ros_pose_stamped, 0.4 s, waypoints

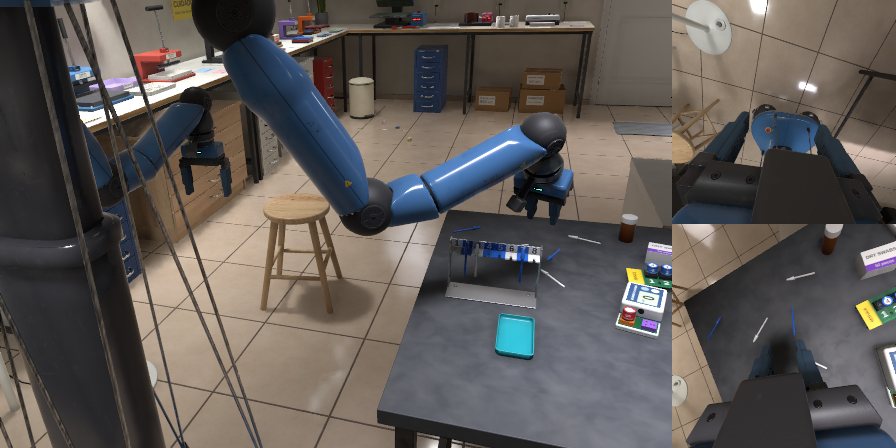R 386 -696 123, 50 -15 -86, -39 -92 -6, 34. L 523 96 83, 0 0 -100, 0 -100 0, 94. Base. Camera -682 -539 581, 88 22 -42, 23 -97 -4
right_pose: {position: {x: 0.3860, y: -0.6956, z: 0.1235}, orientation: {x: 0.942, y: -0.199, z: 0.268, w: 0.023}}
right_gripper: {position: 0.0336}
left_pose: {position: {x: 0.5228, y: 0.0960, z: 0.0826}, orientation: {x: -1.000, y: 0.000, z: 0.000, w: 0.000}}
left_gripper: {position: 0.0940}
base: {forward: 0.0000, left: 0.0000, turn_left: 0.000}

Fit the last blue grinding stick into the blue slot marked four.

right_pose: {position: {x: 0.4489, y: -0.7392, z: 0.0483}, orientation: {x: 0.938, y: -0.234, z: 0.249, w: 0.061}}
left_pose: {position: {x: 0.5227, y: 0.0962, z: 0.0827}, orientation: {x: -1.000, y: 0.000, z: 0.000, w: 0.000}}
base: {forward: -0.0001, left: 0.0000, turn_left: 0.000}
